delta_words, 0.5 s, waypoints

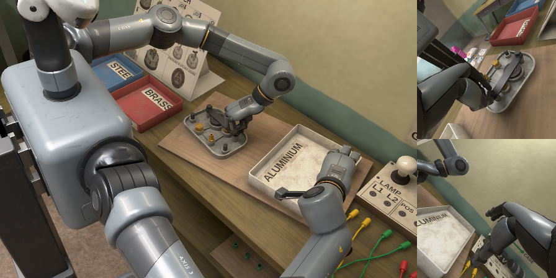R 308 774 633, 31 85 42, 37 -52 77, 96, tips 17 -13 122, 29 106 123, 6 107 125, -18 107 121. L 101 897 910, -1 100 0, 98 1 19, 4, tips 17 -32 124, 25 -61 126, 6 -44 121, -14 -43 57. Camera 969, 1 72 70, 100 -2 0

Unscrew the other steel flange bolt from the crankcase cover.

R right 0 tipaway 0t500500500i500500500m500500500r500500500 L right 0 tipaway 0 open 19t501508500i501493500m500481503r500501505
